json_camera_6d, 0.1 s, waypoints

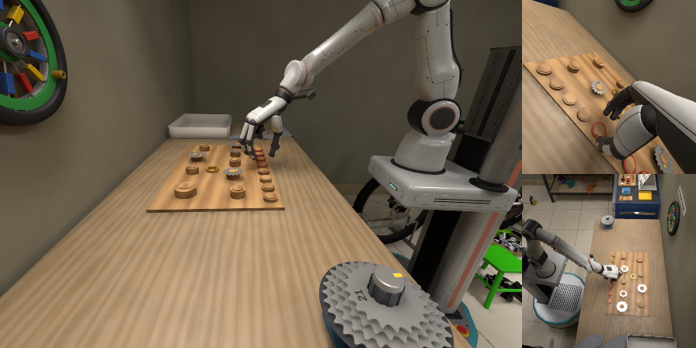R 5 -76 832, -3 92 39, -93 12 -35, 52, tips 21 30 177, 33 103 178, 9 103 178, -14 57 94, -30 55 85. Base. Camera 319, 3 -92 -39
{"arm": {"position": [0.005, -0.076, 0.832], "rotation": [0.367, 0.369, -0.854, -0.930, 0.116, -0.350], "gripper": 0.052, "thumb": [0.021, 0.030, 0.177], "index": [0.033, 0.103, 0.178], "middle": [0.009, 0.103, 0.178], "ring": [-0.014, 0.057, 0.094], "little": [-0.030, 0.055, 0.085]}, "base": [0.000, 0.000, 0.000]}

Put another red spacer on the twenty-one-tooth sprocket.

{"arm": {"position": [0.005, -0.074, 0.832], "rotation": [0.367, 0.371, -0.853, -0.930, 0.116, -0.350], "gripper": 0.052, "thumb": [0.021, 0.030, 0.177], "index": [0.033, 0.103, 0.178], "middle": [0.009, 0.102, 0.177], "ring": [-0.014, 0.058, 0.094], "little": [-0.029, 0.055, 0.084]}, "base": [0.000, 0.000, 0.000]}
